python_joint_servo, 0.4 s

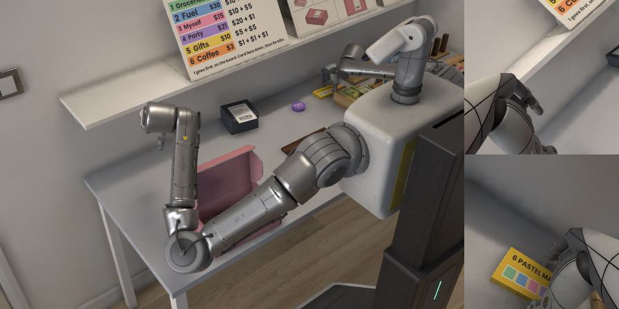R joints 39 55 -47 74 46 -49 39, 744 -482 17, -3 0 -100, 99 -14 -3, 31, tips 13 17 134, 16 83 135, 7 47 73, -11 44 65. L joints 13 57 14 130 61 -84 19, 560 423 296, 22 -6 -97, -94 25 -23, 34, tips 13 -16 134, 16 -85 135, 7 -47 80, -11 -43 71. Torso joints 702. Base. Camera -548 922 1198, 64 -44 -63, -59 -81 -3
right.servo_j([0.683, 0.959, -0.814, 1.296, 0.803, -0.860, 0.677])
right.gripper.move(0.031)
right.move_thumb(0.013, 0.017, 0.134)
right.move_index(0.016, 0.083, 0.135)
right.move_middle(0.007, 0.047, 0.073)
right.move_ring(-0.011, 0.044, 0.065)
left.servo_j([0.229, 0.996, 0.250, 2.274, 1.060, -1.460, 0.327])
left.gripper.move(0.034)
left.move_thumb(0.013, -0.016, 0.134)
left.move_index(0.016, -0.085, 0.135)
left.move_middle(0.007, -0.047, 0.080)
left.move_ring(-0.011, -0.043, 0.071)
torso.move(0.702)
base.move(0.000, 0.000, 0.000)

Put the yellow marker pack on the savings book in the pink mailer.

right.servo_j([0.553, 1.031, -0.700, 1.487, 0.599, -0.767, 0.843])
right.gripper.move(0.016)
right.move_thumb(0.014, 0.035, 0.131)
right.move_index(0.018, 0.065, 0.132)
right.move_middle(0.007, 0.049, 0.068)
right.move_ring(-0.011, 0.045, 0.061)
left.servo_j([0.229, 0.996, 0.251, 2.275, 1.060, -1.460, 0.327])
left.move_thumb(0.012, -0.016, 0.134)
left.move_ring(-0.011, -0.043, 0.072)
